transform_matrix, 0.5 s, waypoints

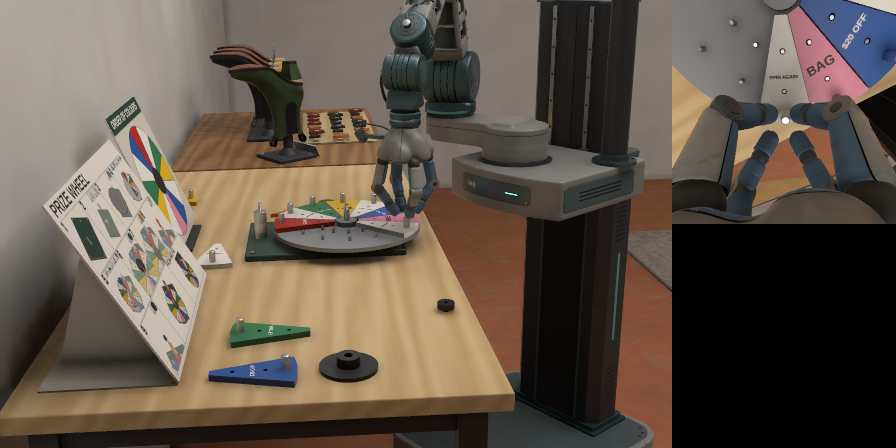R 367 -8 88, 0 0 -100, -93 38 0, 26, tips 0 -22 157, 22 0 158, 0 22 157, -22 0 157. Base. Camera 1421 1169 552, -57 -76 -30, -79 61 -3
matrix: -0.376 -0.926 0.001 0.367 -0.926 0.376 0.002 -0.008 -0.002 0.000 -1.000 0.088; gripper: 0.026; thumb: 0.000 -0.022 0.157; index: 0.022 0.000 0.158; middle: 0.000 0.022 0.157; ring: -0.022 0.000 0.157
base: 0.000 0.000 0.000

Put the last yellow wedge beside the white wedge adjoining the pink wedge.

matrix: -0.876 -0.480 0.035 0.407 -0.481 0.876 -0.017 -0.048 -0.023 -0.032 -0.999 0.110; middle: 0.000 0.023 0.157; ring: -0.023 0.000 0.158
